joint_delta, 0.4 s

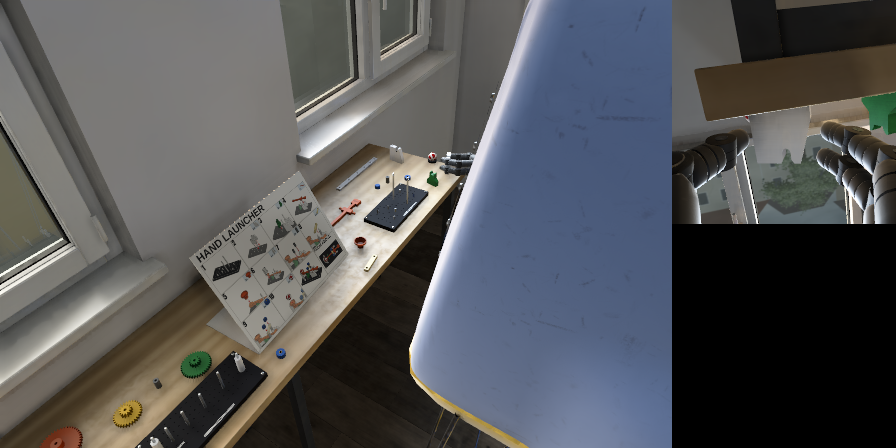R joints 6 49 -34 21 49 59 15, 587 -954 804, 99 12 -6, -11 97 20, 72, tips 0 -48 177, 15 47 178, -15 47 178. Torso joints 910. Base. Camera 8 454 1701, 50 -61 -62, -81 -59 -8

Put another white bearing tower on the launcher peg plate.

R422553472599566416550499t500500500i500500500m500500500 B500500501
